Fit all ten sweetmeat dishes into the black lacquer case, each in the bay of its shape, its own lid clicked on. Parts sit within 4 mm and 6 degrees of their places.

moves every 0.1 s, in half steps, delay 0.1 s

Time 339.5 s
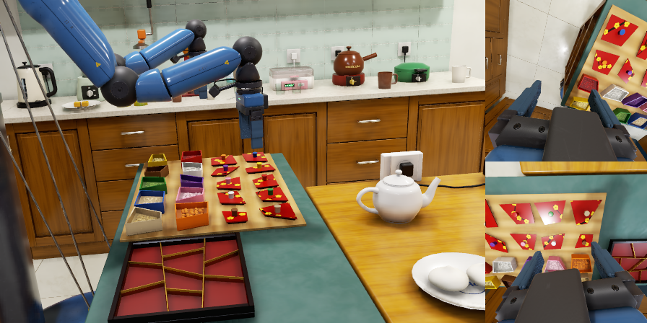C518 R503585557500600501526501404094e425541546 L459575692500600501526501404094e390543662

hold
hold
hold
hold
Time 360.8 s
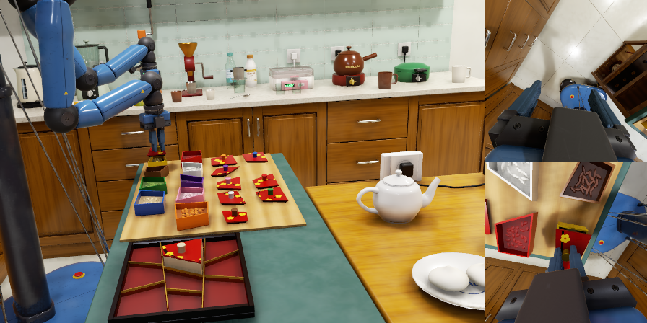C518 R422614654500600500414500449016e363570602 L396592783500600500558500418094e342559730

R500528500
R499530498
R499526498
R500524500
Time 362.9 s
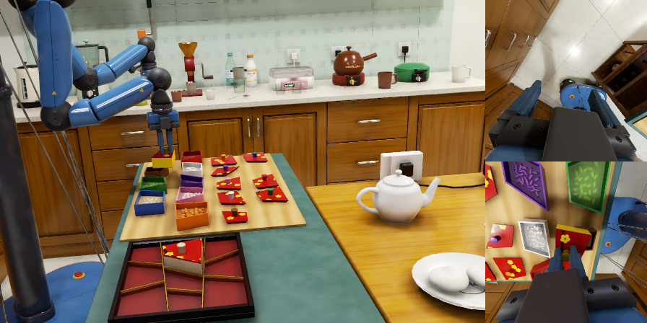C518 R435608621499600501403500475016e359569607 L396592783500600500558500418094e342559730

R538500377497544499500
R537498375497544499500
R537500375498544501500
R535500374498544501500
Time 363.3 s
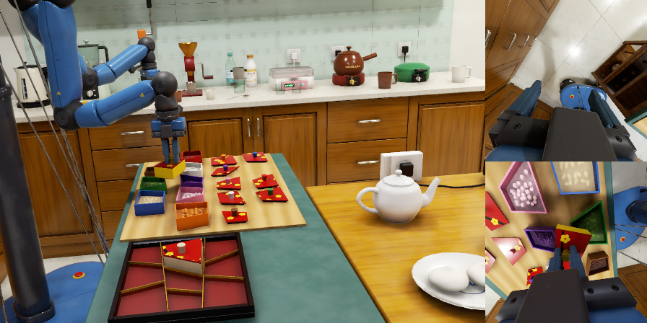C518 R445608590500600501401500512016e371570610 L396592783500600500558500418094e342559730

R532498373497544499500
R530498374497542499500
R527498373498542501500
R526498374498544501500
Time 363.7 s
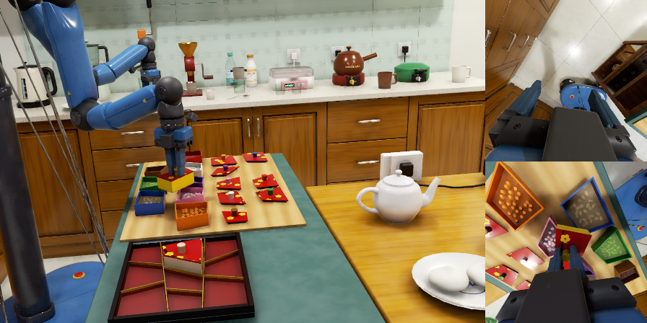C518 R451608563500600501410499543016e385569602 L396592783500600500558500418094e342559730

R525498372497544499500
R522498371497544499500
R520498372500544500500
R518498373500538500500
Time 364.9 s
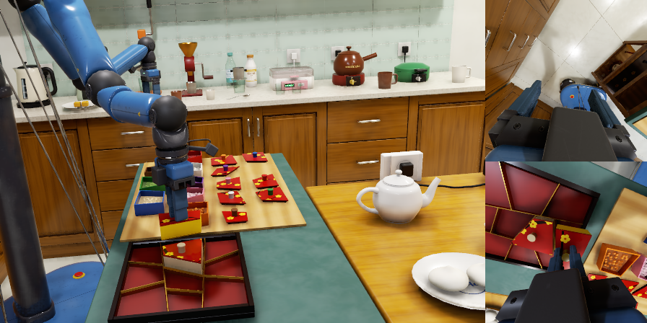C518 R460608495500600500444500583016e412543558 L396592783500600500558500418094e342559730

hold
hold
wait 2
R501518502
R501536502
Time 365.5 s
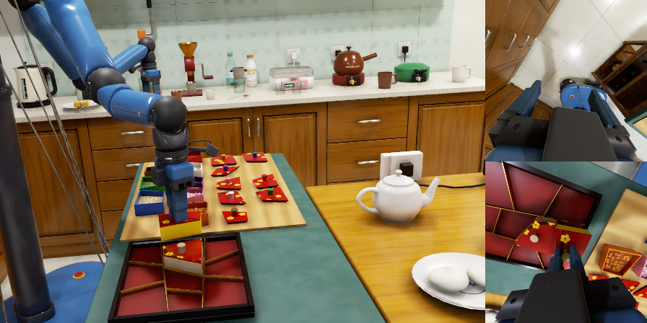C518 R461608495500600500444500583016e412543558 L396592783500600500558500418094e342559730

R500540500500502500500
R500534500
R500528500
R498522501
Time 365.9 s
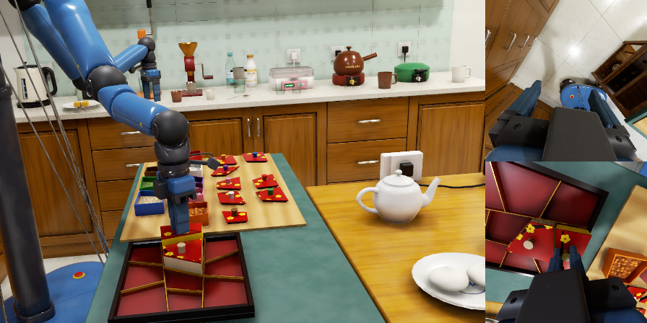C518 R461617495500600500445500584016e414541557 L396592783500600500558500418094e342559730

R498512501
hold
hold
hold
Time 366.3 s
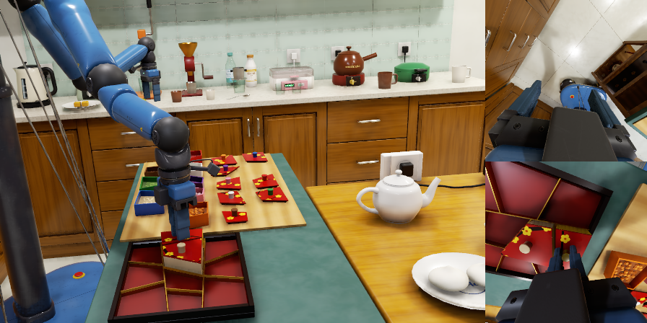C518 R461619495500600500445500583016e414540556 L395592783500600500558500418094e342559730

R500502500500500500517
R500500500
hold
R500500500
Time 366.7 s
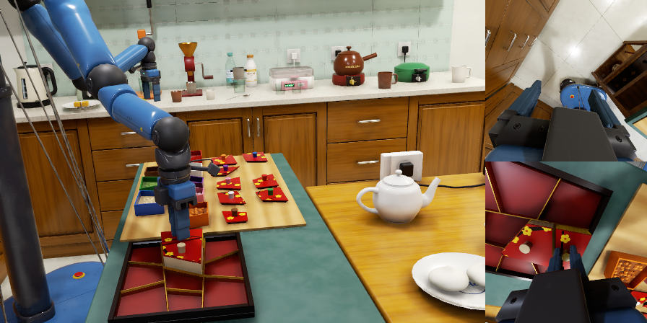C518 R461619495500600500445500583031e414541556 L396592783500600500558500418094e342559730

R500496500
R500490500
R500474504
R502460513500498500500
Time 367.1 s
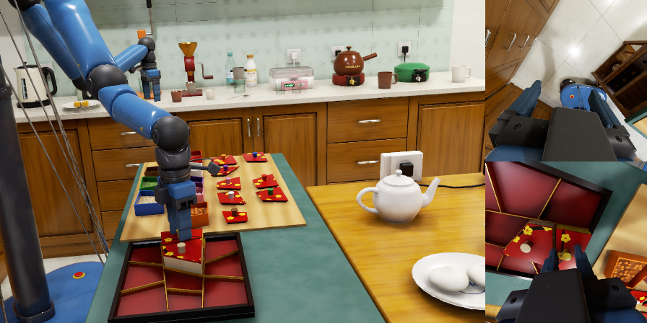C518 R461617495500600500445500584033e413542557 L396592783500600500558500418094e342559730

R512462543500494500500
R521472576500488500500
R528486604500472500500
R533494618500454500500
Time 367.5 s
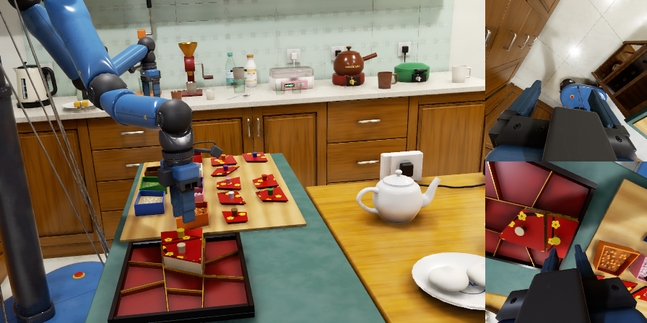C518 R464610507500600500439501579033e410552569 L396592783500600500558500418094e342559730

R533500624501436502500
R533502624501420502500
R533502624503410501500
R533500622502408499500
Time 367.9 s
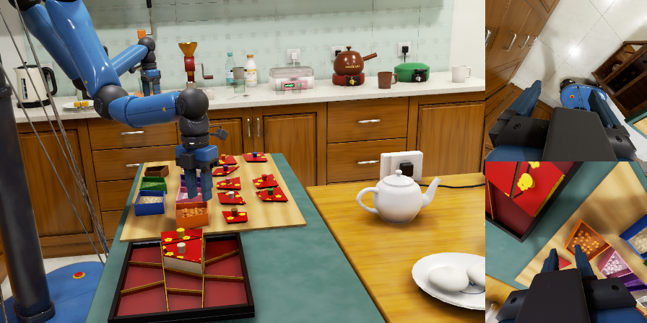C518 R471610534500600499407500537033e408559584 L396592783500600500558500418094e342559730

R534500621502408499500
R535500623501408502500
R533500624501406502500
R533500622502406499500
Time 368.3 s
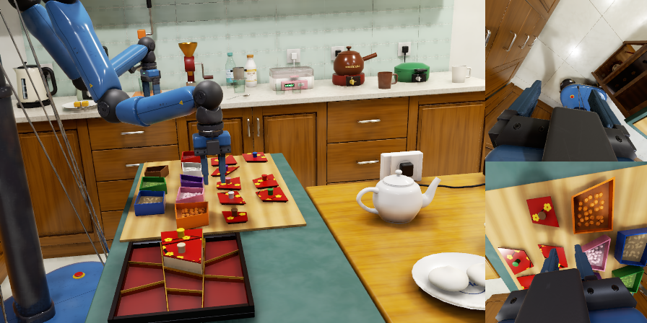C518 R479610561500600499405499467033e407563596 L396592783500600500558500418094e342559730

R534500619502408499500
R534500619500408500500
R534500621500408500500
R534500621503408501500
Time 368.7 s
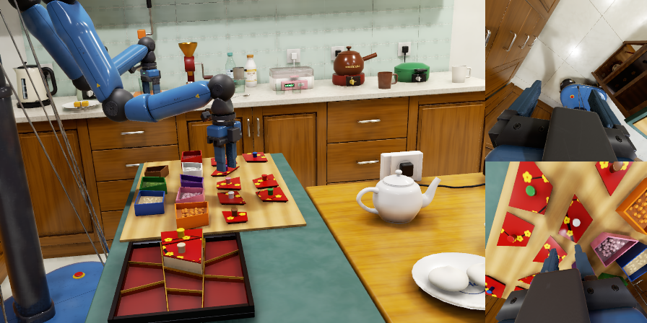C518 R486610588500600499450499413033e409563604 L396592783500600500558500418094e342559730

R534500619503408501500
R534498619502408499500
R533498622502408499500
R533500622500410500500
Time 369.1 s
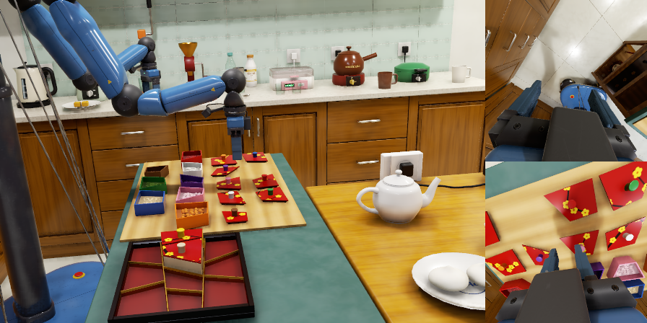C518 R493610615500600500519500402033e415560613 L396592783500600500558500418094e342559730

R534502619500420500500
R534504619502434499500
R533512618502452499500
R530522612502470499500
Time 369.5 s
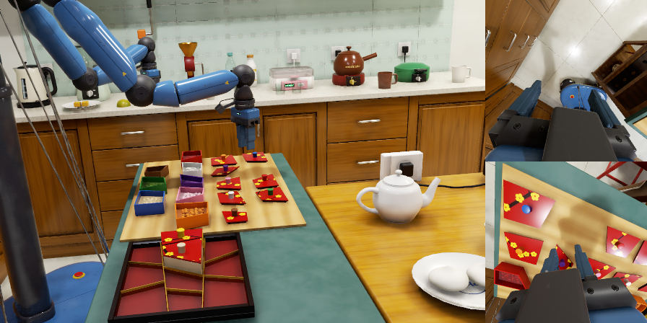C518 R500611642500600500569500428033e424553624 L396592783500600500558500418094e342559730

R525526592502486499500
R520526568
R513518540502500499500
R506510522
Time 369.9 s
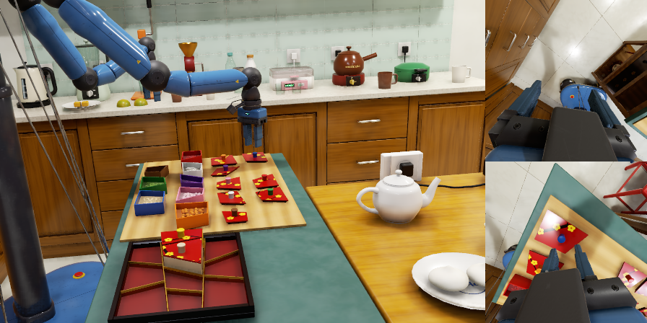C518 R505617661500600500576500435033e432544633 L396592783500600500558500418094e342559730

R502504508
hold
hold
hold
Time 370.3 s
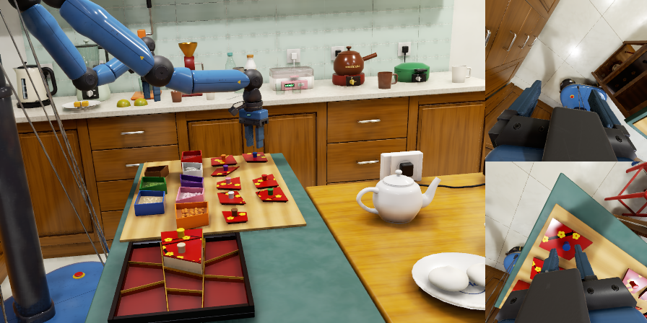C518 R506617663500600501576500435033e432544634 L396592783500600500558500418094e342559730

hold
R499520498
R499538498
R499542498
R500536500500500500466
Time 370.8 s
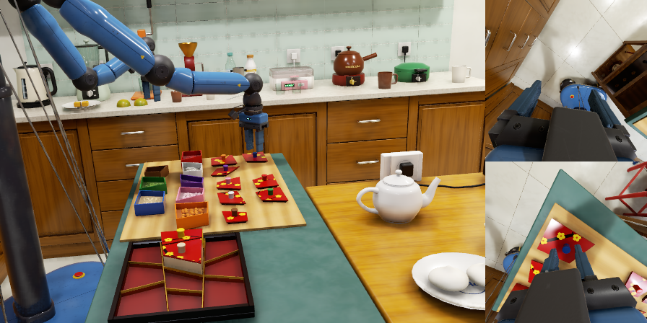C518 R505623662500600500576501435033e434542634 L396592783500600500558500418094e342559730

R500520500
hold
hold
hold
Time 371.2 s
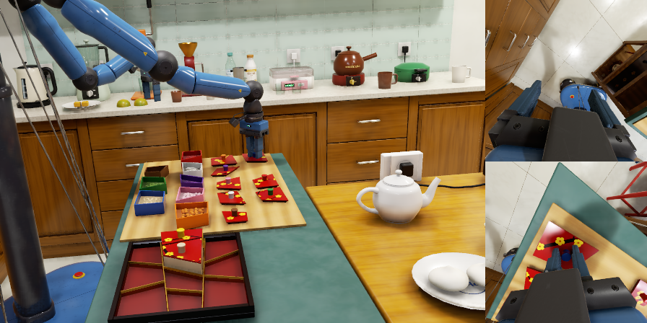C518 R505627662500600500576501435017e436540635 L396592783500600500558500418094e342559730

hold
R500496500
R498484496
R492470488500502500500
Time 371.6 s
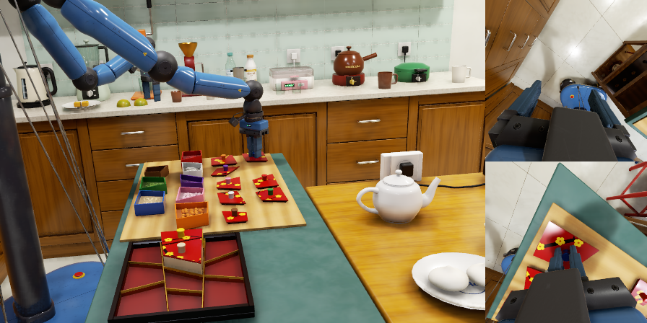C518 R505625662500600500576500435016e435542634 L396592783500600500558500418094e342559730

R476466469500510500500
R462466449500520500500
R448468434498536501500
R437474420498566501500
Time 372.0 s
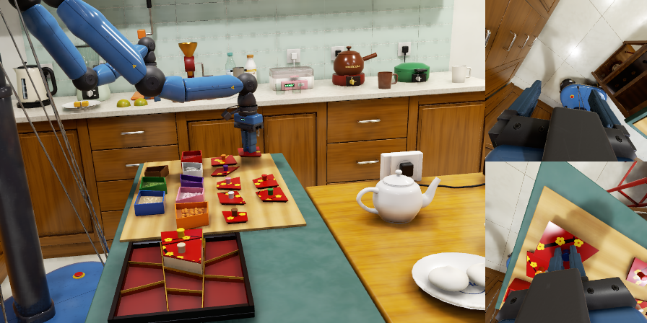C518 R498618652500600500565500424016e422554627 L396592783500600500558500418094e342559730

R429482410500592500500
R430488407501604502500
R431492409501608502500
R432496411498610501500
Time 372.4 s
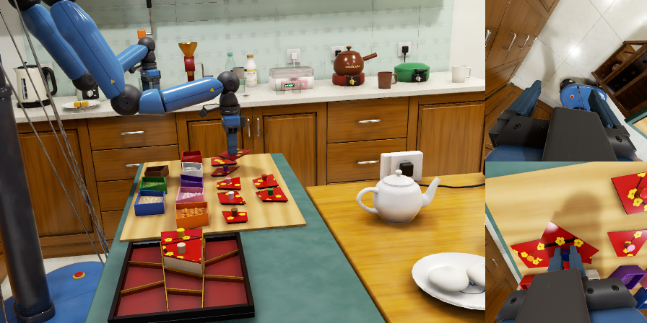C518 R483614632501600501496501400016e405564616 L396592783500600500558500418094e342559730

R430498412498610501500
R430498412501610502500
R432500411501610502500
R432500411498608501500
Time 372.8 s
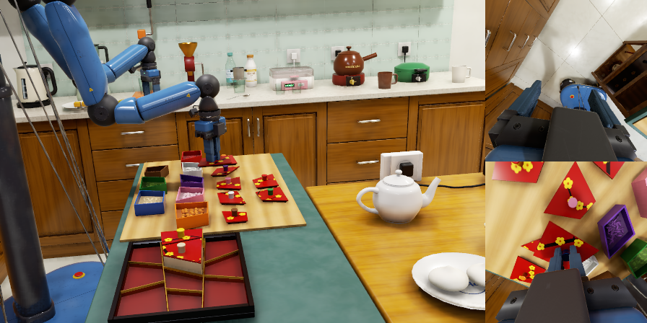C518 R468614612500600501422501437016e389569610 L396592783500600500558500418094e342559730

R432500411498608501500
R433500412500608500500
R433500412500608500500
R431502409498608501500
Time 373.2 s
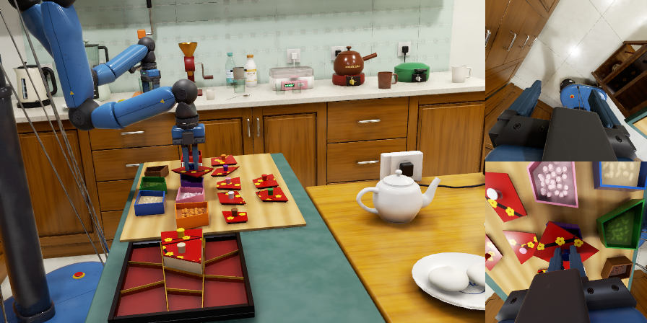C518 R453614593501600501401501515016e376570609 L396592783500600500558500418094e342559730

R428502406499596503500
R426500403499574503500
R430500405498550501500
R442502422498524501500
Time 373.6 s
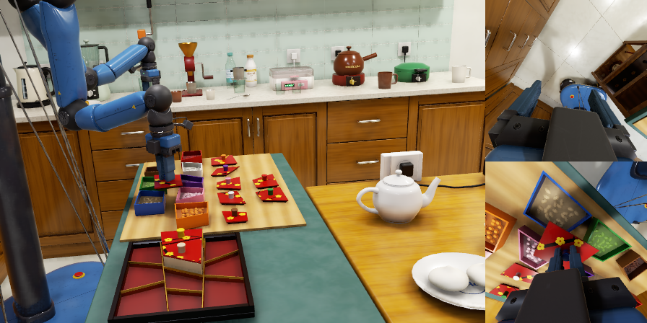C518 R437614572500600501426500567016e370570612 L396592783500600500558500418094e342559730

R458500445
R474500466
R489500481
R497500493
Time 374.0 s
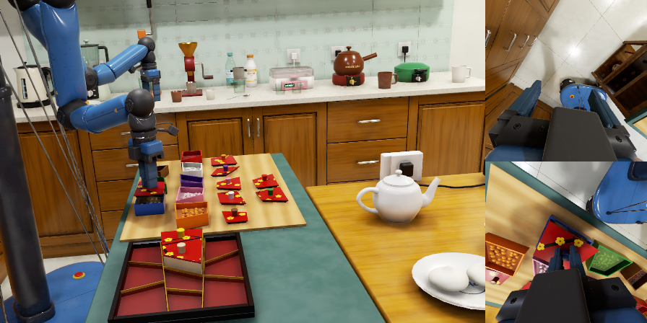C518 R431614564500600500428500569016e369570612 L396592783500600500558500418094e342559730

hold
hold
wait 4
R499514498
R499528498
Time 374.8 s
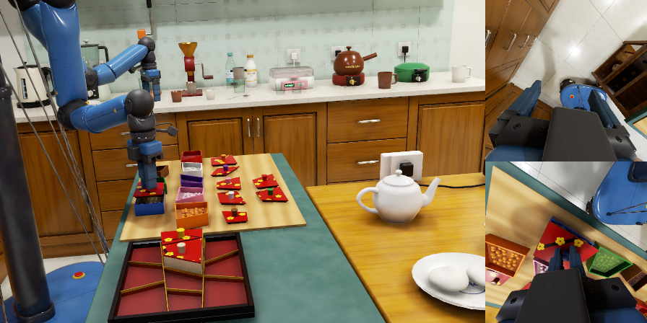C518 R431615563500600500427500569016e370570612 L396592783500600500558500418094e342559730

R499530498
R500528500
R500524500
R500526500
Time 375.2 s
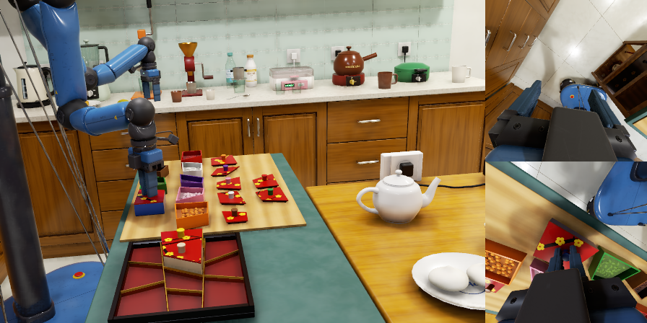C518 R431620563500600500427500569016e369570613 L395592783500600500558500418094e342559730

R500528500
hold
hold
R500514500
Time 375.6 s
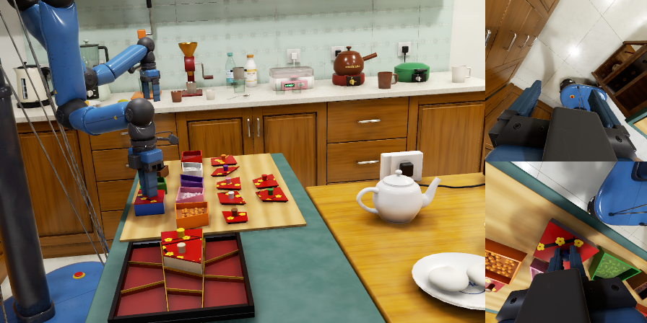C518 R431620563500600500427500569016e369570613 L395592784500600500558500418094e342559730

R500500500
R500482500
R500460500
R498438501
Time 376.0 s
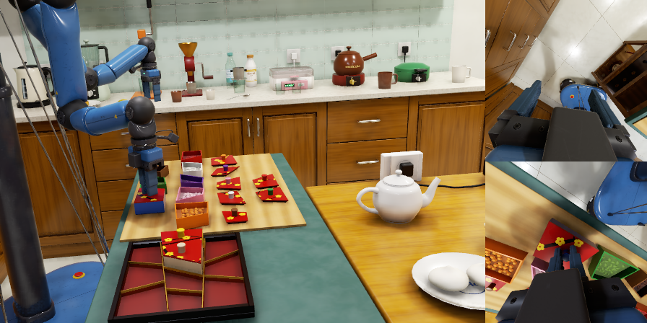C518 R431616563500600500427500569016e369571612 L396592783500600500557500418094e342559730

R498428501
R498444501
R500466500
hold
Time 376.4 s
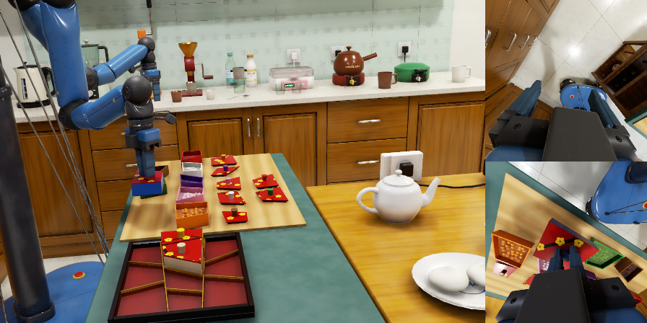C518 R431604563500600500427500569016e371570611 L396592783500600500558500418094e342559730

R500496500
hold
hold
R500498500
hold
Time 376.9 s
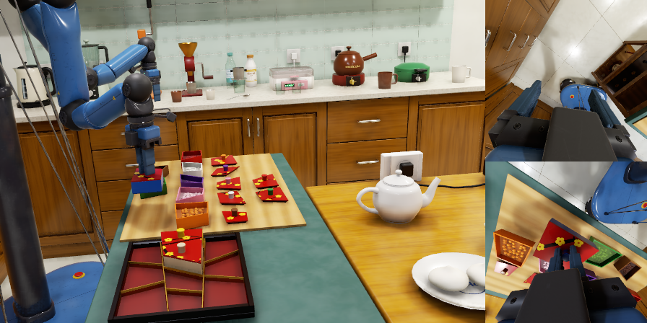C518 R431604563500600500427500569016e372570611 L396592783500600500558500418094e342559730

B498496500
B495489500
B490480500
B487473500
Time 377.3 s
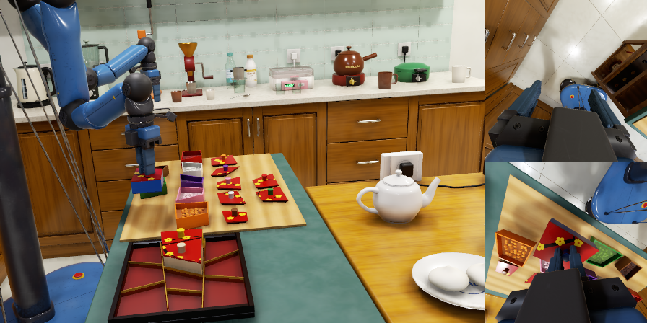C518 R431604561500600500427500569016e372570606 L396593781500600499558499418094e343559725

B484467500
B482462500
B480459500
B480458500
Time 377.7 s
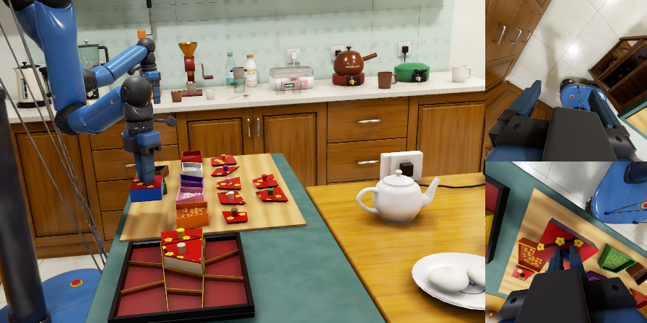C518 R434604543500600500427500569016e375570588 L399592763500600500557500418094e346559707

B480458500
B480459500
B482462501
B484467500
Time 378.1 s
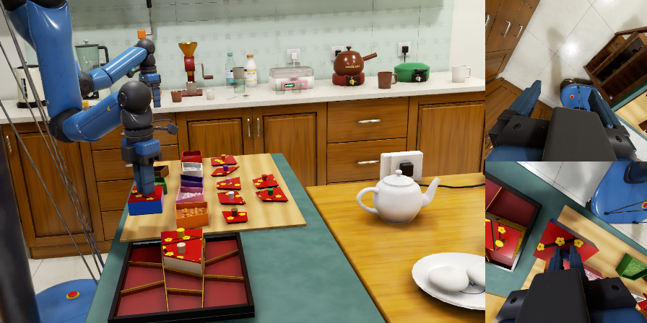C518 R438604522500600500427500569016e379570568 L402592742500600500558500418094e349559687

B487472500
B490479500
B493487500
B497495500
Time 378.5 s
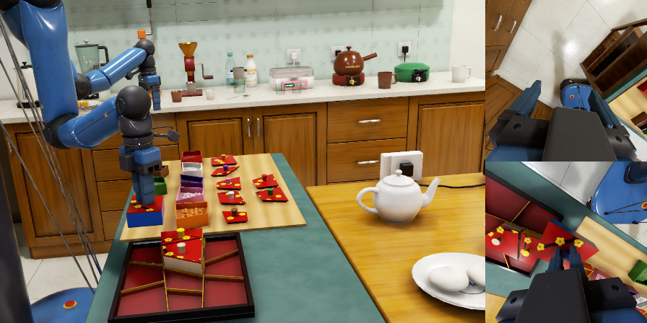C518 R440604510500600501427499569016e381570557 L405592730500600500558500418094e351559676

hold
hold
hold
hold
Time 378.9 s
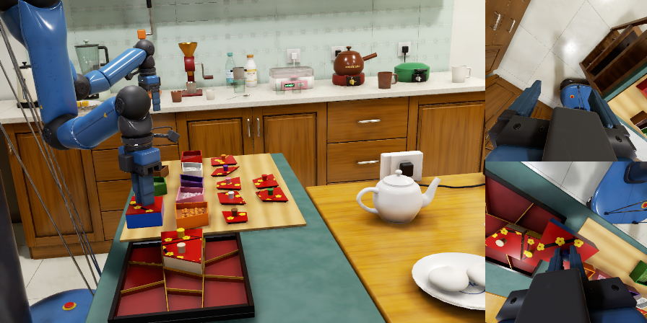C518 R440604510500600500427500569016e381570557 L404592730500600500558500418094e351559676

hold
hold
hold
hold
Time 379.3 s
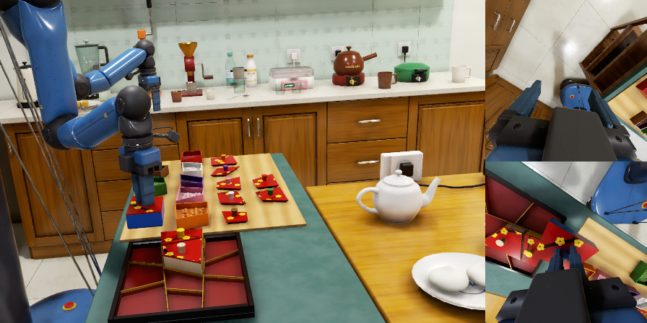C518 R440604509500600500427500569016e381570557 L404592729500600500558500418094e351559676

R508498489
R520498472
R539498448
R556500428
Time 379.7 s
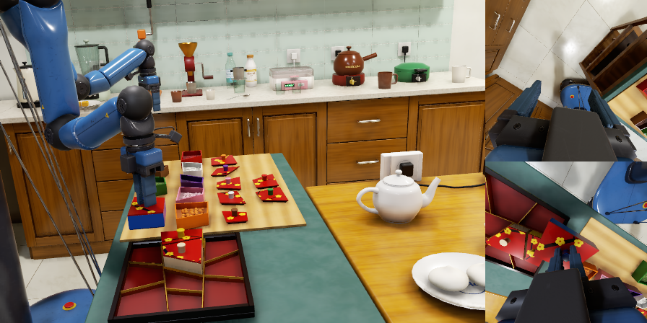C518 R442604507500600500427500569016e383570555 L404592730500600500558500418094e351559676

R567500414
R571498408
R571496408
R571496408499502498500
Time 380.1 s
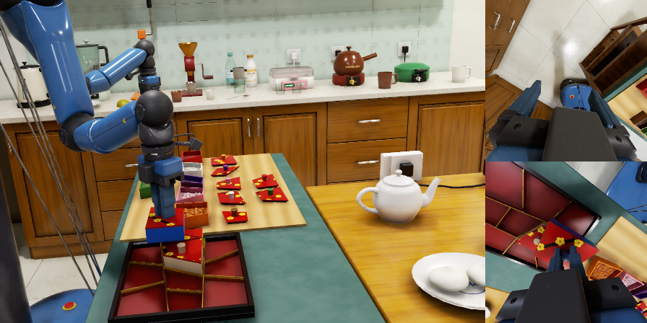C518 R458604486499600501427499569016e403565536 L405592729500600500558500418094e351559676

R573498407
R572498405
R571502408
R567506414
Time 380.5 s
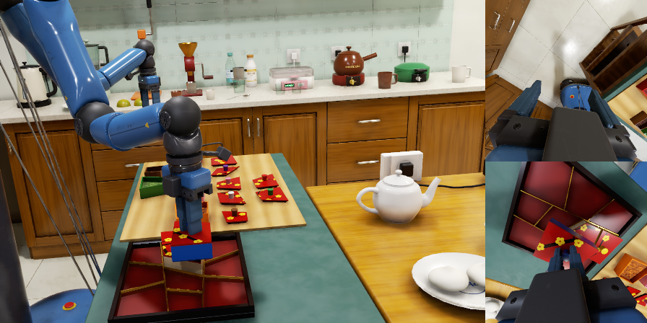C518 R474604466500600501428499569016e420553519 L404592729500600500558500418094e351559676

R554510429
R539512448
R523510469
R511504486
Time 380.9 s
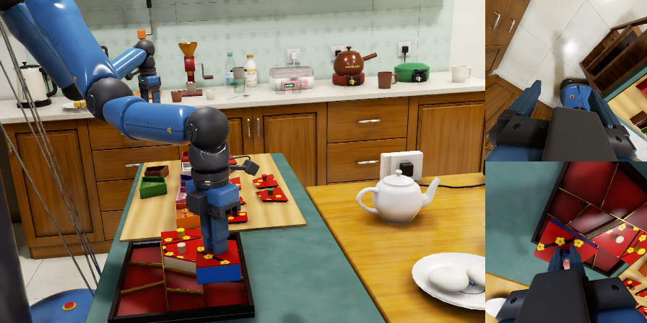C518 R484607453500600501428499569016e428542509 L405592729500600500558500418094e351559676

R505502496
hold
R500498500
hold
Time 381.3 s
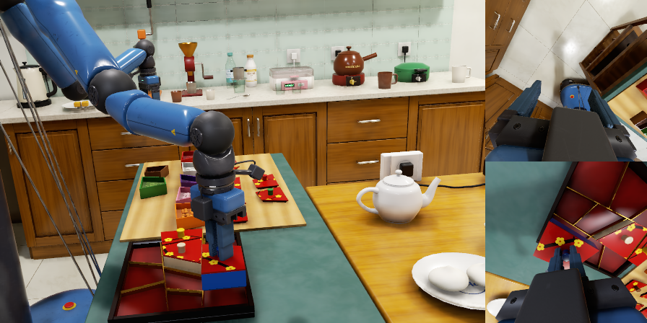C518 R486608451500600500428500569016e430539507 L404592729500600500558500418094e351559676

hold
R499516498
R501536497
R502540499
R500536500
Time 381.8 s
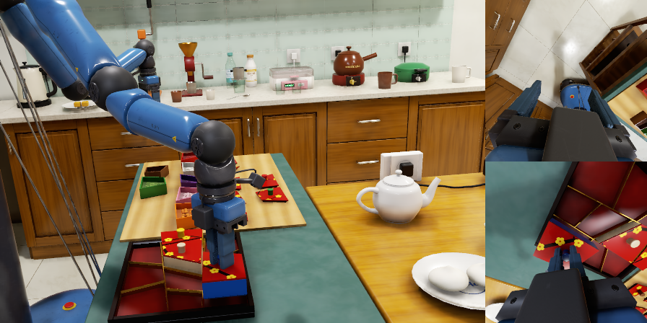C518 R486614450500600501428500569016e432536505 L404592729500600500558500418094e351559676

R500530500
R500522500
R500510500
hold
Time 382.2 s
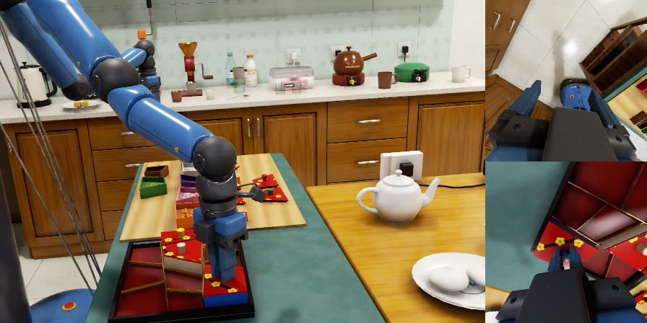C518 R486619450500600500428500569016e434533504 L404592730500600500558500418094e351559676

hold
R498502501500500500518
R498500501
R498498501
